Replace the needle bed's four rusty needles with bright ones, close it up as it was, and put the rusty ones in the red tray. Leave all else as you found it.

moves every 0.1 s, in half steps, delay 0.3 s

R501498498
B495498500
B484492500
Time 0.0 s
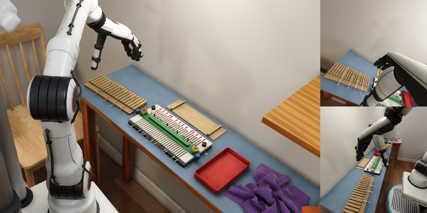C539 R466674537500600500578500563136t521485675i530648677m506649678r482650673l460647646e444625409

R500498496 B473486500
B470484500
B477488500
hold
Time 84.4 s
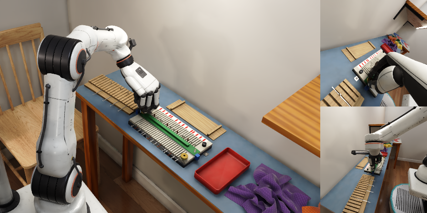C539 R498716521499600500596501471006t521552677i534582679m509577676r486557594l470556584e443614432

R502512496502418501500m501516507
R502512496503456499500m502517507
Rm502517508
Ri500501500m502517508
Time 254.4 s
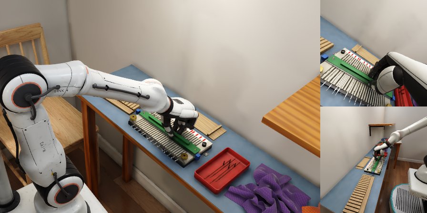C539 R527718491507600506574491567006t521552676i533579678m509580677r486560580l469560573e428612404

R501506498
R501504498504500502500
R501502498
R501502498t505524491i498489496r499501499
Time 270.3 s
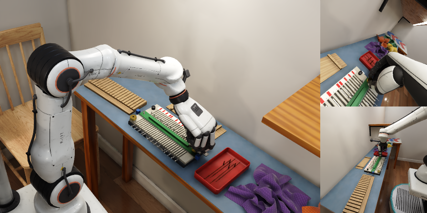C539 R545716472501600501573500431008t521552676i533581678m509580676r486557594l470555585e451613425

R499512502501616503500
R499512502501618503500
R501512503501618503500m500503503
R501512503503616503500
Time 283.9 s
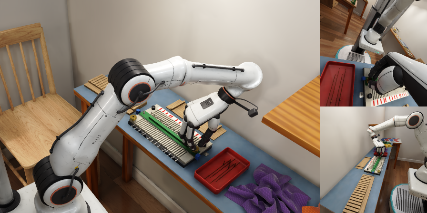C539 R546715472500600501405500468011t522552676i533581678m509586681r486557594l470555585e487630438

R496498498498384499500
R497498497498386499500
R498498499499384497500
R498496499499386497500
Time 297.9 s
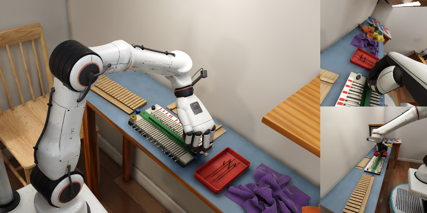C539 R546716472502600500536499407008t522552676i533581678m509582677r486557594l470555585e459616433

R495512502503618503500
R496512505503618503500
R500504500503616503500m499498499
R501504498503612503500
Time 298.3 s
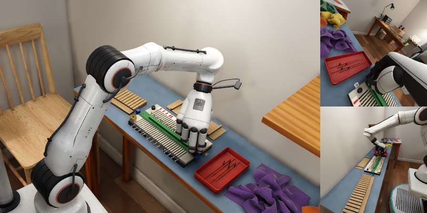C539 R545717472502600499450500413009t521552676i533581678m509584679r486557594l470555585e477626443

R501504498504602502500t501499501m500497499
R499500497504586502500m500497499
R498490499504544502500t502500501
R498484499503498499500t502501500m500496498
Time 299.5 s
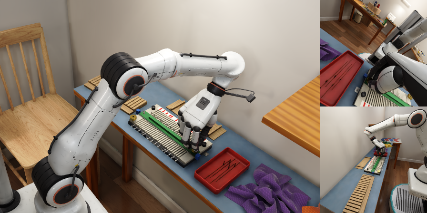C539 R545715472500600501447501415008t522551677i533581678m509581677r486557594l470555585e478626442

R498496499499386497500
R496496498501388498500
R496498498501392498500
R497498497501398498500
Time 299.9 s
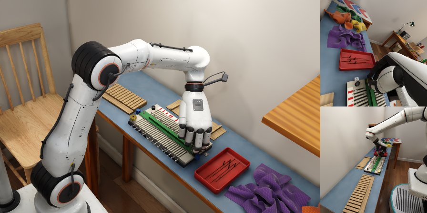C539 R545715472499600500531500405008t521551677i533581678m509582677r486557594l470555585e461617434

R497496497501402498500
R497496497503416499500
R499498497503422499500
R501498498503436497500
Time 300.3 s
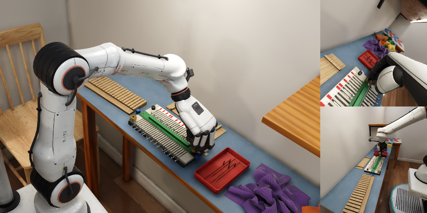C539 R545715472499600499585501448008t521551677i533581678m509582677r486557594l470555585e448612421

R501496498503468497500
hold
hold
R498508499
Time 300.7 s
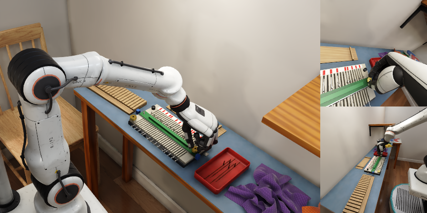C539 R545715472500600499600500498008t521551677i533581678m509582677r486557594l470555585e436611410

R498518499500506500500
R498514499500534500500
R498510499500564500500
R498510499500580500500m500501502
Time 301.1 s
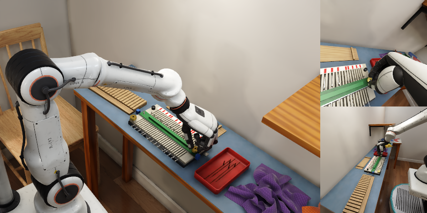C539 R545716472500600500600500497008t521551677i533581678m509581676r486557594l470555585e436611410

R498510499499592502500
R496510498498598504500t501500499
R496510498498606504500m500501502
R496512498498610504500
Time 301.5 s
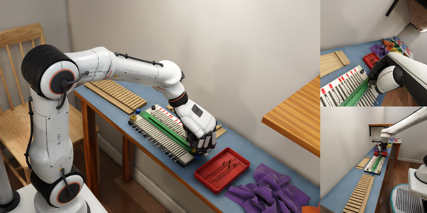C539 R545716472501600501583500444008t521551677i533581678m509581677r486557594l470555585e446612420

R499508502498612504500m500499500
R502504501498614504500t501499501
R502504501501616503500m500498499
R500504500501614503500t501500501
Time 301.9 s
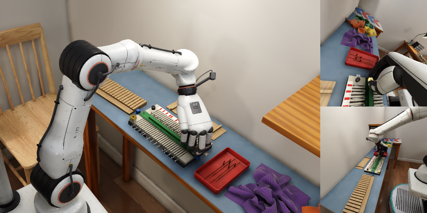C539 R545717472502600501525500403009t521552676i533581678m509583679r486557594l470555585e459616433

R500504500501616503500
R503504499501616503500i501500500m500497498
R501504498503612503500
R499504497504602502500t502502500m500496498
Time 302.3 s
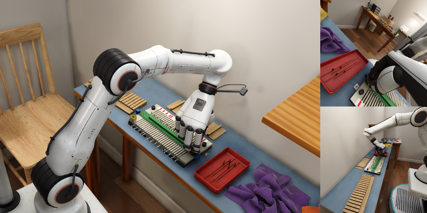C539 R545717472501600499433500426010t520550677i533581678m509583679r486557594l470555585e481628443

R499502497502586501500i500501501
R501502498504546502500t503503499m500496499
R501502498504514502500m500496499
Rt504503499i499501500
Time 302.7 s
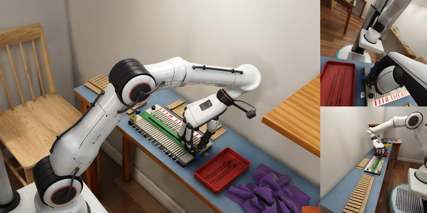C539 R545717472500600499401500486011t519550677i534580678m509583678r486557594l470555585e487630438

Rt503503499m499495498
R499500497t503499499i499506500m499499498
R499488497t502492499i499513500m499506498
R498482499501486498500t502489499i499515500m500510498
R498486499501450498500t499491500i500508500m500510500
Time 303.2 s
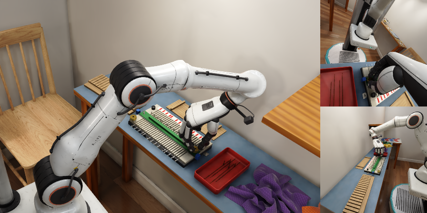C539 R546717472499600500400499498010t521550677i534581678m509582678r486557594l470555585e488630436

R497496501500418500500i501500500m500505501
R499500502500400500500t498500501
R497498501498388499500
R496498498498384499500
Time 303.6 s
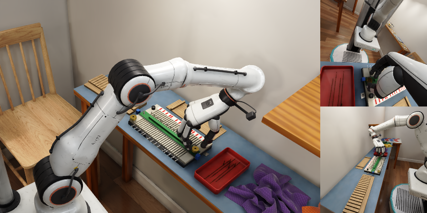C539 R546715472500600500402501481031t523541676i533595678m509591676r486557594l470555585e487630437

R496498498496384498500
R496498498496384498500
R496498498498384499500
R498498499498384499500
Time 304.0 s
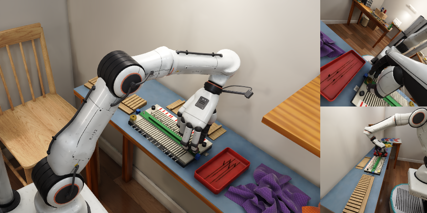C539 R545715472500600502456501410030t522541677i534592678m508592677r486557594l470555585e474624441

R498496499501386498500
R496496498501394498500
R497498497501398498500
R497498497501402498500
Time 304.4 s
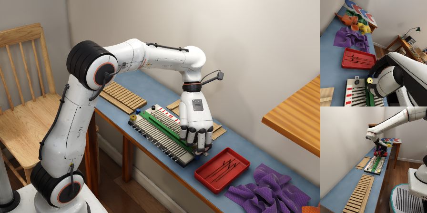C539 R545715472499600500542500409030t522541677i534592678m508592677r486557594l470555585e456615429

R497496497503414499500
R499496497503422497500
R499498497503432497500
R499498497503446499500
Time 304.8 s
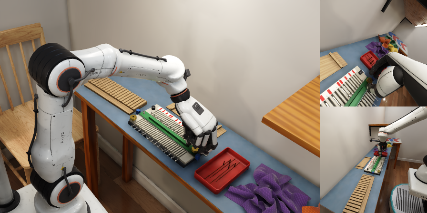C539 R545715472499600499593501464030t522541677i534592678m508592677r486557594l470555585e441611414

R501498498503460499500
R501498498503466499500
R499498497503466499500
R501498498503464499500
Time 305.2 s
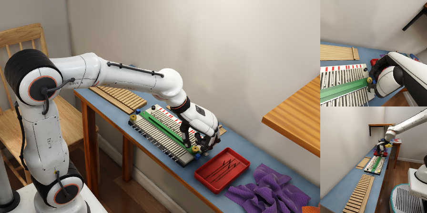C539 R545715472499600499600501506030t522541677i534592678m508592677r486557594l470555585e435612409

R501498498503466499500
R501498498502478501500
R501498498502492501500
R500498500
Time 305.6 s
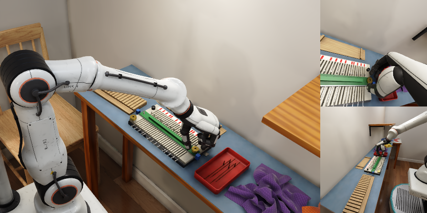C539 R545715472500600499593500536030t522541677i534592678m508592677r486557594l470555585e432612409

hold
R500500500
R500514500
R500530500
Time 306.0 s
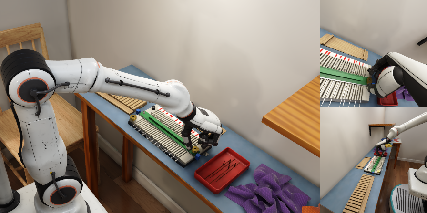C539 R545715472500600500591500543030t522541677i534592678m508592677r486557594l470555585e432612409

R499526497
R499510497
hold
hold
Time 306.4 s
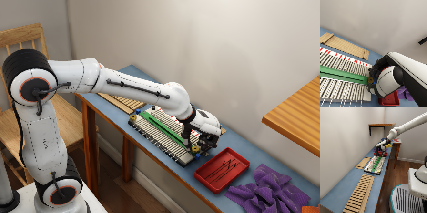C539 R545719472500600500591500542030t522541677i534592678m508592677r486557594l470555585e434612410

Rt500505500i500496500m501497501
Ri500495500m501496501
Rt500505500i500495500m500496500
Rt500505500i500495500m500494500
Rt500505500i500495500m500494500
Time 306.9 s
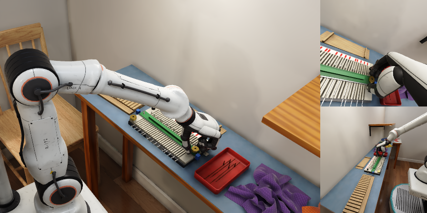C539 R545719471500600500591500542026t522543677i534591678m509591678r486557594l470555585e434612410

Rt500499500i499500500m500495500
Rt500506498i499497499m500498499r500500499
Rt502522492i498490496m499492495r500501497l500501497
Rt503531489i498485495m499487493r500500496l501500496
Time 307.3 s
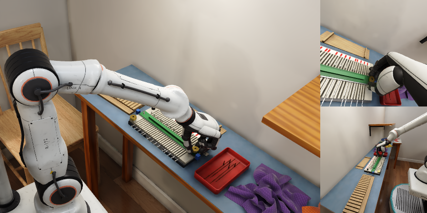C539 R545719472500600500591500542019t522545677i534587679m509585679r486557594l470555585e434612410

Rr500500496l501501496
R500498500500506500500t503528490r500500496l501501496
R500498500500518500500t503529490i497485495r500500496l501501496
R500500500500528500500t503529489r500500496
R500500500498534499500t505531488i497484495m499486494r500501496l500501497
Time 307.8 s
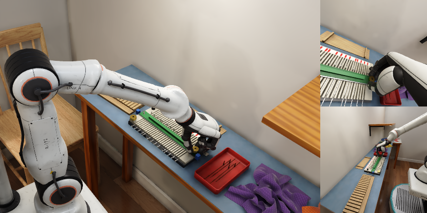C539 R545719471500600500591500542015t521548676i534586678m509584677r486557590l470556581e434612410

R500500500498540499500t506533487i497484494m499485493r500501496l500501497
R501500498500544500500r499501496l500501497
R501498498500544500500t509534487i497484494m499484493r499501496l500501497
R501498498498530499500t510538484i497482493m499482491
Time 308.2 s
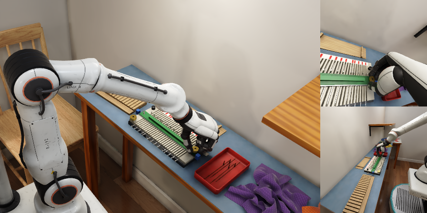C539 R545720472500600500598500521015t518549676i534585678m509585677r487557585l470557576e435612410

Rt511539484i496482493r500502498l500501498
Rl500501499
Rr500502499
Rt511535486i496484494m500484493
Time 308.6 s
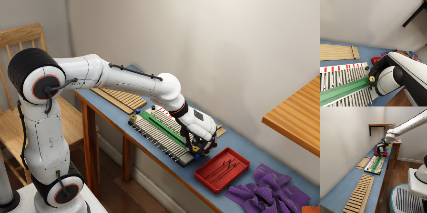C539 R545720472500600500600500495013t517549676i535584677m508585677r486558581l469559573e437611411

Rt505516495i498493498m500492497
Rt500499500i501500500m499500500r500499500
Ri500501500m499501500
Rt500499500i500502500m500502500
R501494498t501499500i499502500m500502500
R501486498t500497500i500504500m500504500
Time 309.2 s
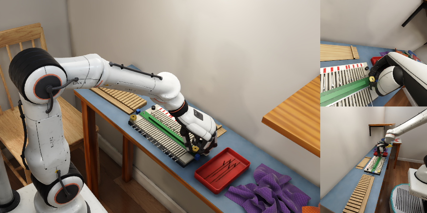C539 R545719472500600500600500495016t516547676i535584678m508586678r486559580l469560572e437611411

R499478497t503494500i499507500m500506500r500497504l500500504
R498476499t504495500i499505500m501504500r500498509l501497507
R500484500t504497500r500499507l502495506
Rr500500504l501497506
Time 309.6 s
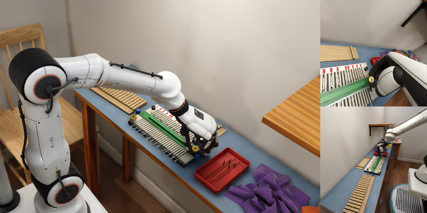C539 R545718472500600500600500495023t516544676i535588678m508589678r486559580l469560572e436611410

R500498500r500500503l500500504
Rl500501504
Rr500500503l500500503
R479500513500494500500r500500503
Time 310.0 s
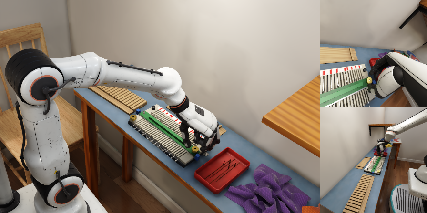C539 R545715472500600500600500495030t521540676i534592678m509592678r486557588l470555580e436611410

R452498531500482500500
R427496547500472500500r499501502
R408498560500466500500
R400498565502464501500
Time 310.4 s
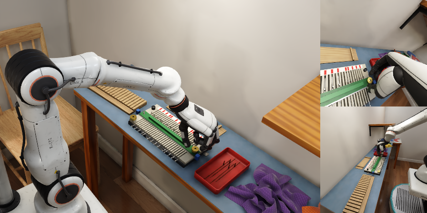C539 R542715474500600500600500499030t521540676i534592678m509592678r486556592l469556584e434612408

R399498567501464503500
R399498567501462503500
R399498567500462504500
R396498568502462505500
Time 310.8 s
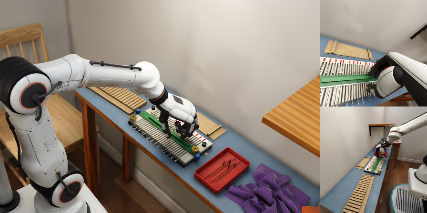C539 R522714488502600499597499524030t521540676i534592678m509592678r486557593l469556584e429613400

R399498567503462503500
R412498558503466503500
R436500542502476505500
R462500527502486505500
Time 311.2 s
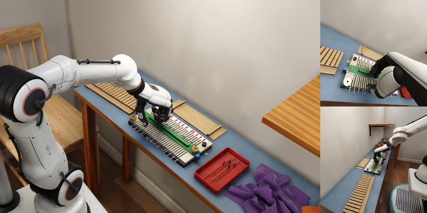C539 R500714503502600499587499550030t521540676i534592678m509592678r486557593l469556584e431613395

R487498510
R497498501501498503500
hold
hold
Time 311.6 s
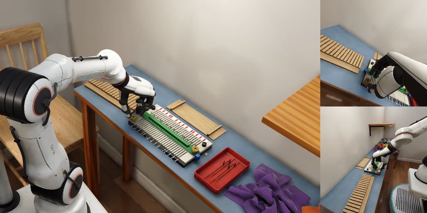C539 R488714511501600499578500562030t521540676i534592678m509592678r486557593l469556584e433613396

R501510498
R500524496
R500530496
R499528497
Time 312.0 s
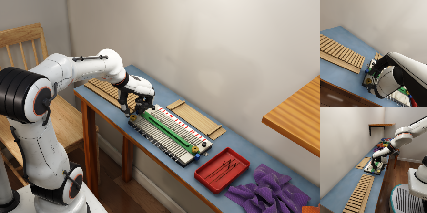C539 R488714512500600500578500563030t521540676i534592678m509592678r486557593l469556584e433613396

R499518497
hold
hold
hold
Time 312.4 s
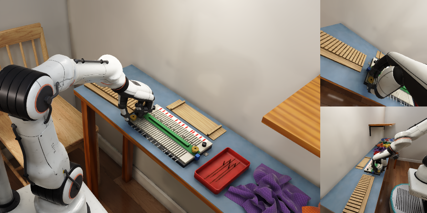C539 R488720511500600499578500563030t521540676i534592678m509592678r486557593l469556584e434613398

Rt501501500
Rt501505500i500496500m500496500
hold
Rt500504500i500496500m500496500
Rt500503500i500496500m500495500
Rt500503500i500496500
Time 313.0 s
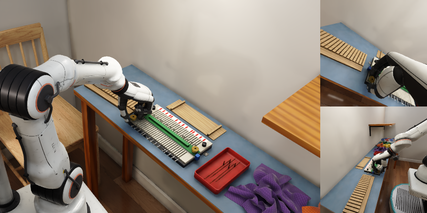C539 R488720511500600500578500563026t521543676i534590678m509590678r486557593l469556584e434613398

Rt500499500i500495500m500495500
Rt500502500i500499500m500500499
Rt500506498i499499499m500499499r500500498l501500498
Rt501510498i499499499m500499499r500500496l501501496
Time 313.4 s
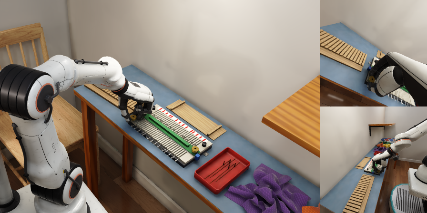C539 R488720511500600500578500563019t522545677i534587678m509586678r486557593l469556584e434613398

Rt501508498r500500496
Ri500496499m500496499r500500496l501501496
Rr500501496l501501497
R501494498r500501496l501501497
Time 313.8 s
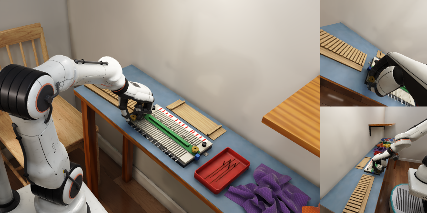C539 R488720511500600500578500563018t522547676i533587678m509586678r486557591l470556581e434613398

R501486498r500501496l500501497
R504474502500496500500
R505464504500490500500i499496499r500501496l500501497
R509470508500480500500
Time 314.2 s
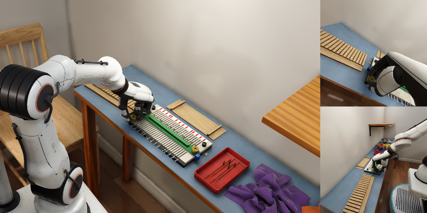C539 R488720511500600500578500563017t522547676i534586678m509585678r486558586l470558577e433613397

R514486513499470502500r500501497l500501497
R518498514501464503500r500502498
R518502514502464501500
R518500514503466499500
